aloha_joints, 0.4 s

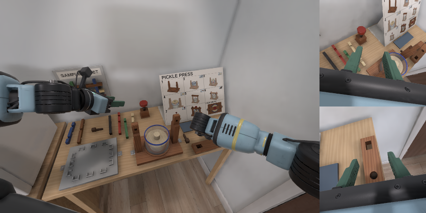R joints 93 13 -98 70 -141 100 124, 608 -197 78, 36 -65 -67, -88 -47 -2, 63. L joints 152 70 -139 132 44 -38 -113, 513 273 285, 78 -27 -57, -33 -94 0, 44. Torso joints 464. Base. Camera 160 19 592, 75 17 -64, 22 -98 0
[2.655, 1.216, -2.418, 2.297, 0.769, -0.665, -1.972, 0.40, 1.632, 0.234, -1.719, 1.230, -2.463, 1.749, 2.169, 0.57, 0.464, 0.000, 0.000, 0.000]

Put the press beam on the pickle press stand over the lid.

[2.659, 1.218, -2.418, 2.298, 0.772, -0.666, -1.975, 0.40, 1.630, 0.190, -1.800, 1.118, -2.428, 1.644, 2.175, 0.57, 0.463, 0.000, 0.000, 0.000]
